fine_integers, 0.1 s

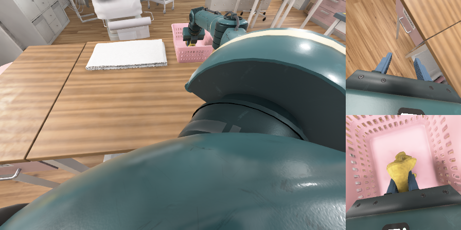R 462 -789 840, 30 -38 -88, -76 -65 2, 20. L 419 234 940, 57 -1 -82, 0 -100 2, 60. Base. Head -54 54. Camera 72 -59 1264, 34 -47 -81, -81 -58 0
46201,-78854,84023,25824,-11865,6541,2050,41910,23443,94028,29828,120,9294,5954,0,0,0,-9504,9480

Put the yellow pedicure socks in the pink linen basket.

46191,-78934,83501,25785,-11909,6538,1257,41908,23445,94028,29827,121,9295,5955,5,11,0,-9485,9482
